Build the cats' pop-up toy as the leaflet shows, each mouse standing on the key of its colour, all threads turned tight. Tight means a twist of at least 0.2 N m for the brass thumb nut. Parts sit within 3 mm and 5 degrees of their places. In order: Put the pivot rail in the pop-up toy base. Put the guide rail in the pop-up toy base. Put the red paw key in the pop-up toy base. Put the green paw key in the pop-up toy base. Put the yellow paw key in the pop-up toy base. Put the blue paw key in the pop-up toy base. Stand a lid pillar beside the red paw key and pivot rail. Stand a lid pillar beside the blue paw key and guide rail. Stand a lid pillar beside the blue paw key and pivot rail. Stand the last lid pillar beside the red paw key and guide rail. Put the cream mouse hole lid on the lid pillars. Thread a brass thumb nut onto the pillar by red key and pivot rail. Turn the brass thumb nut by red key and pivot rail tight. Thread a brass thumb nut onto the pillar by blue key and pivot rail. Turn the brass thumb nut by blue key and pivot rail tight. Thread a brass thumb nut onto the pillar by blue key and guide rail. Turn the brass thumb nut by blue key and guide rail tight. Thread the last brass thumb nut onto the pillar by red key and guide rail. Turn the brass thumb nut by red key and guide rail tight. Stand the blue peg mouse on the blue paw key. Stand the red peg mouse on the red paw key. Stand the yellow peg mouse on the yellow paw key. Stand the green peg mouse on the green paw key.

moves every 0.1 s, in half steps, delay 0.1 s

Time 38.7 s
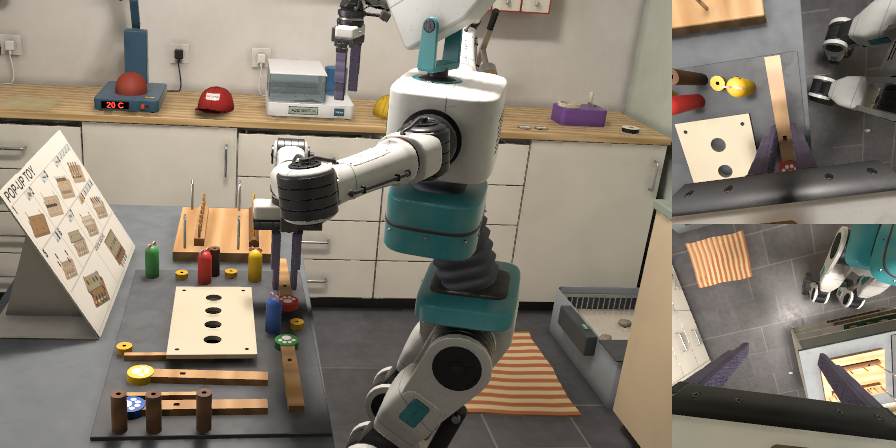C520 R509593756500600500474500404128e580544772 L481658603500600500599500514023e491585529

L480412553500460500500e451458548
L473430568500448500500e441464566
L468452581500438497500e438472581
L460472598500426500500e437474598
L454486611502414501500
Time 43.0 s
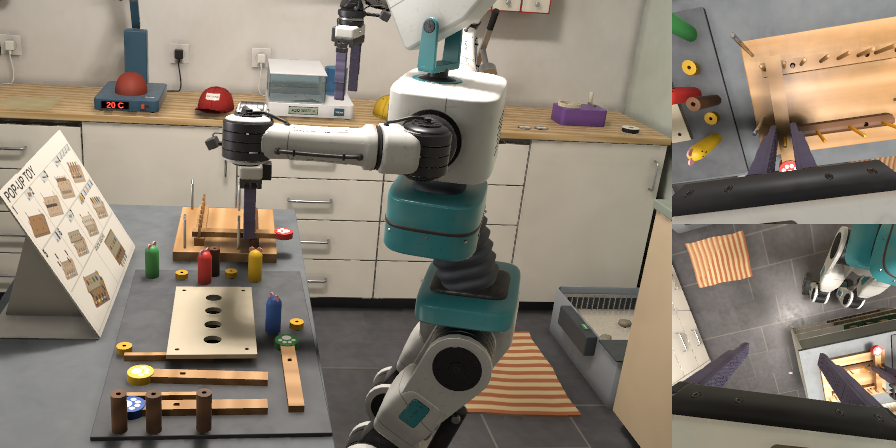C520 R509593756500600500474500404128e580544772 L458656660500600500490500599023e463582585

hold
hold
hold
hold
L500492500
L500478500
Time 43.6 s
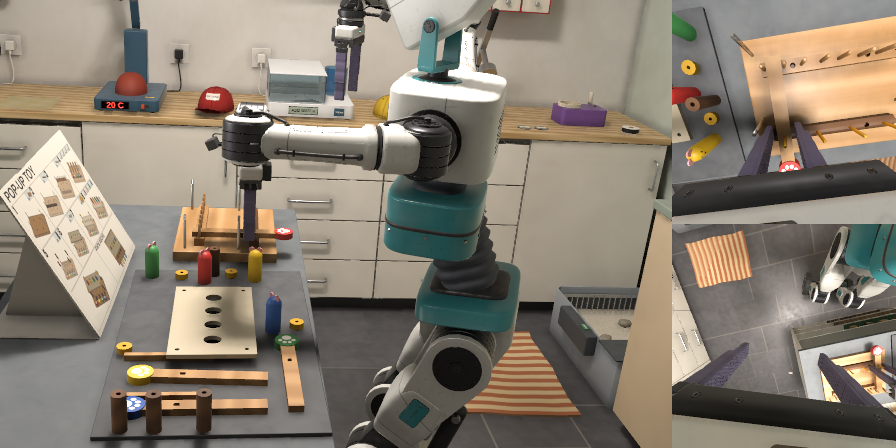C520 R509593756500600500474500404128e580544772 L458656660500600500490500599039e463582586

L500454500e501470498
L500428500
L499418492500502500500
L493430477500506500500
L483454454500514500500
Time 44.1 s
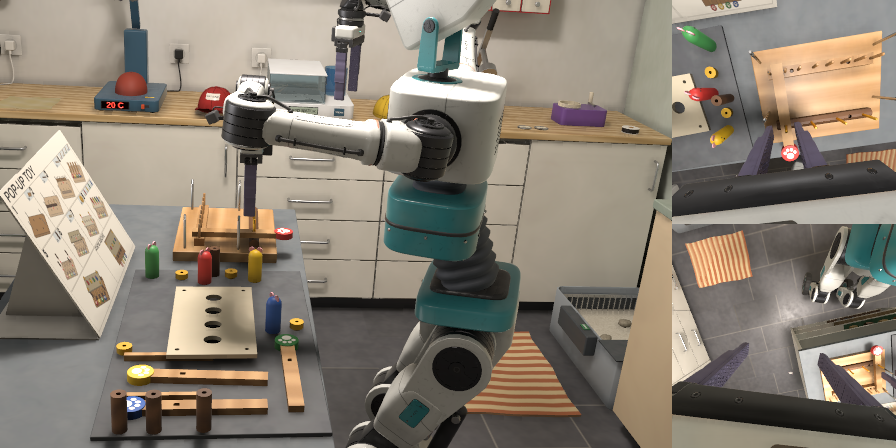C520 R509593756500600500474500404128e580544772 L458640659500600501491499600039e463574584

L475478428498522499500
L471494407498530499500
L469502390500536500500
L474506379500538500500
L481508377498538499500
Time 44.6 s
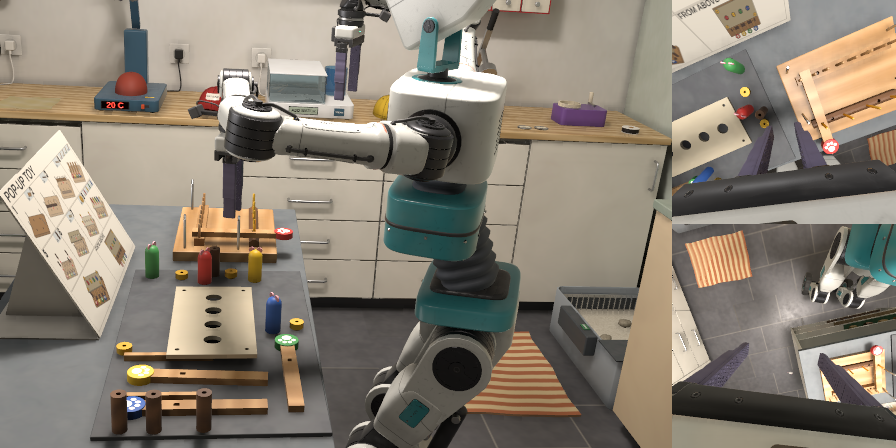C520 R509593756500600500474500404128e580544772 L451636635500600501517499598039e467573564

L489508377498540499500
L497510376497542500500e559506407
L507510376499542502500
L516508378500542500500
L524508380498542499500
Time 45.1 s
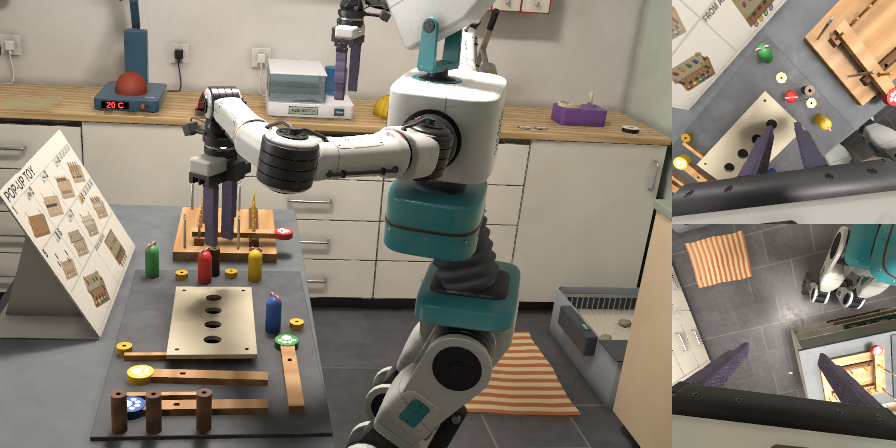C520 R509593756500600500474500404128e580544772 L450638601499600501554500584039e483576536

L532510380498542499500
L542510383498544499500
L550510387498542499500
L557508390498542499500
L563508395498542499500
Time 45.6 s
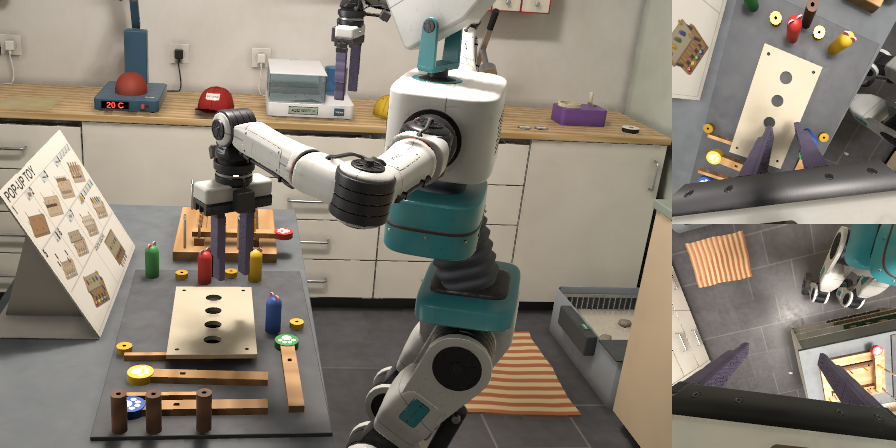C520 R509593756500600500474500404128e580544772 L460641568500600501583500557039e511581517

L573510399498540499500e627516477
L577508403498538499500e625522488
L576508412498536499500
L573508422498532499500
L560506442498524499500
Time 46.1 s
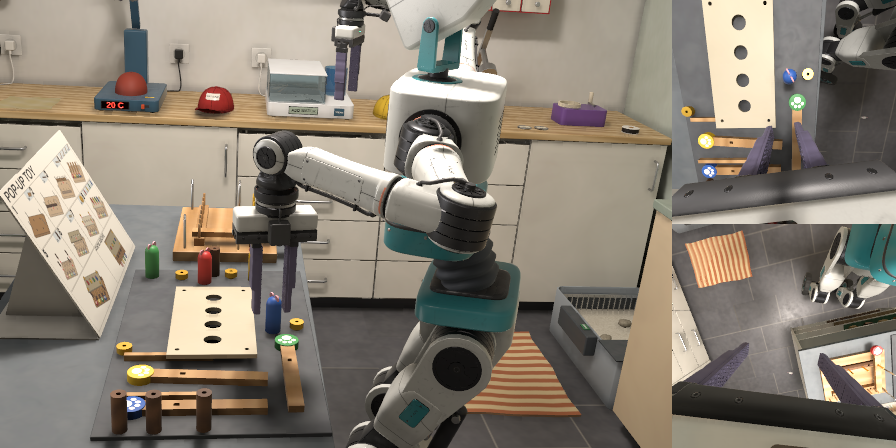C520 R509593756500600500474500404128e580544772 L481643542500600500597500523039e546586511

L539502462498516499500
L520502480498508499500e525506507
Le506510502
L501500498
hold
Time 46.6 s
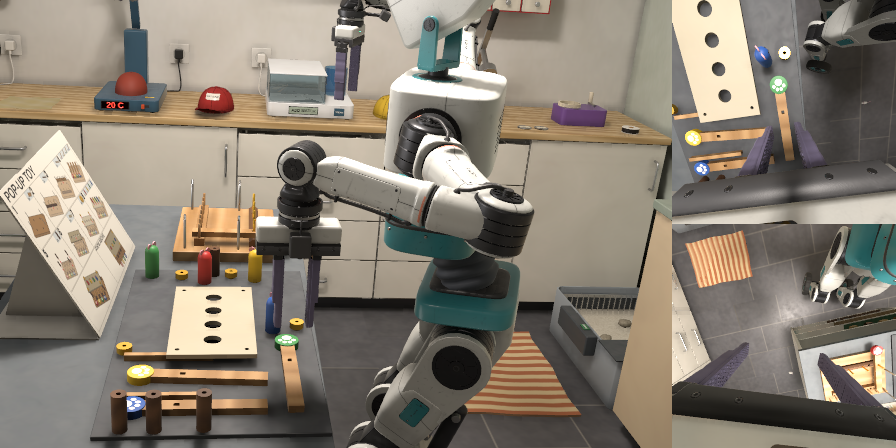C520 R509593756500600500474500404128e580544772 L488644534500600500599500513039e560588513

hold
hold
L500512500
L498526499
L498548499
L498568499
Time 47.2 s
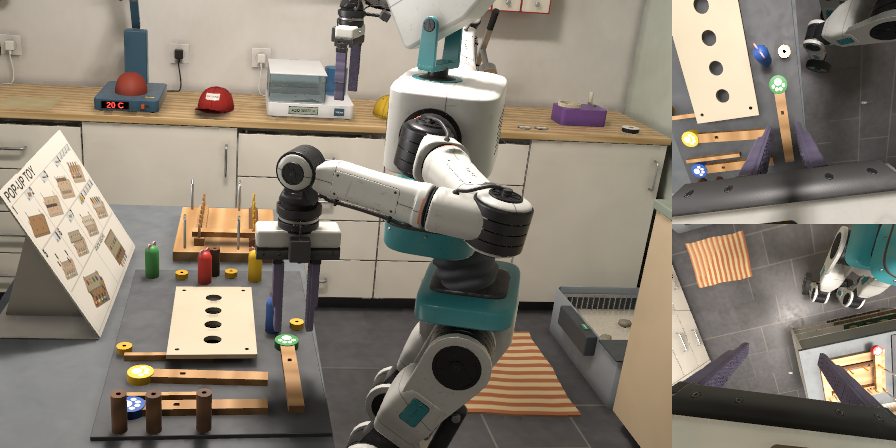C520 R509593756500600500474500404128e580544772 L488647534500600500599500513039e560588513

L500572500e504504501
L500564500
L500546500
L501526498
L500510500
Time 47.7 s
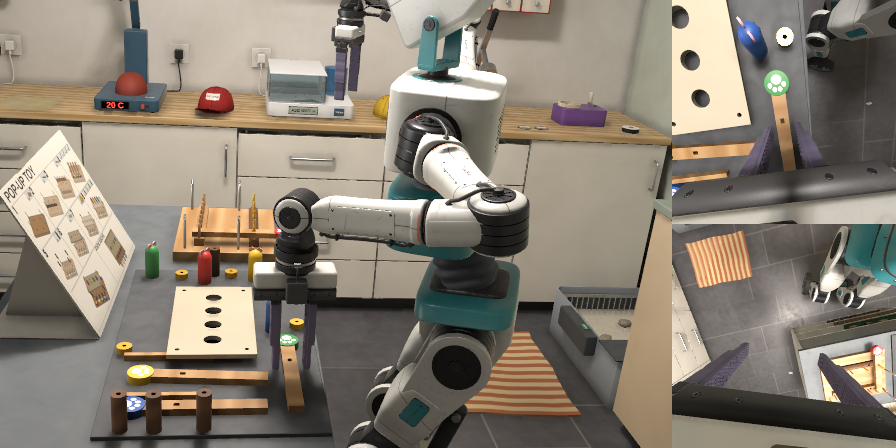C520 R509593756500600500474500404128e580544772 L488664534500600500599500513039e560587513

hold
L500500500
hold
L500500500500502500461
hold
L500500500500500500500
